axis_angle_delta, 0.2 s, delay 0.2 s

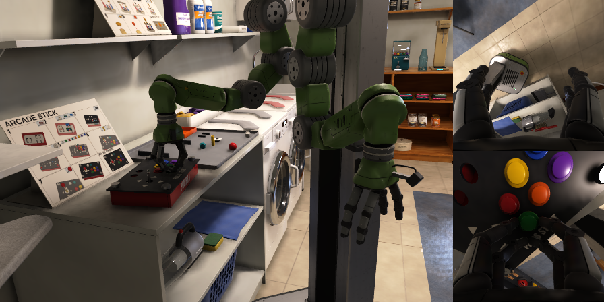R 452 -98 76, 0 0 -100, -98 -22 0, 29, tips 18 -22 146, 18 23 146, -18 7 142, -18 -7 142. L 86 439 75, 0 0 -100, 92 39 0, 126, tips 18 74 147, 18 -74 147, -18 -74 147, -18 74 147. Base. Camera 568 1067 477, -24 -93 -29, -96 27 -5

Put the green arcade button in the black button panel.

right position: -0.1 0.1 -0.6; gripper: 1.4; thumb: 0.0 1.2 -0.4; index: 0.0 -1.7 -0.5; middle: 0.0 -0.2 -0.1; ring: 0.0 0.2 -0.1
left position: 0.0 0.0 0.0
